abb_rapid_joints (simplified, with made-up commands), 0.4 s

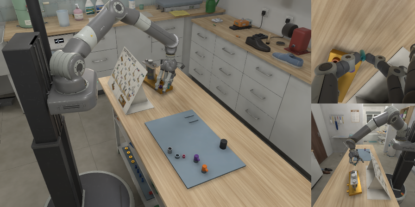R joints -56 63 -37 77 20 67 126, 592 349 105, -5 -6 -100, -68 -73 8, 8, tips 0 -17 175, 30 107 171, 0 14 177, -30 98 175. Torso joints 880. Base. Camera 268 -1061 936, 14 81 -57, 99 -17 0
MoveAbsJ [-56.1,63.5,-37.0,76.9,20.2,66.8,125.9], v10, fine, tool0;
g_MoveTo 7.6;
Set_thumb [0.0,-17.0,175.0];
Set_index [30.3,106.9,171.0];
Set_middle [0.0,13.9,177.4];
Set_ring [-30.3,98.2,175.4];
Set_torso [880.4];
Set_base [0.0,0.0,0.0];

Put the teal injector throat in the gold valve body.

MoveAbsJ [-59.3,70.9,-37.2,59.2,17.0,77.0,135.1], v300, fine, tool0;
g_MoveTo 0.0;
Set_thumb [0.0,-0.6,168.2];
Set_index [30.3,106.6,171.1];
Set_middle [0.0,-10.1,165.4];
Set_ring [-30.3,98.1,175.5];
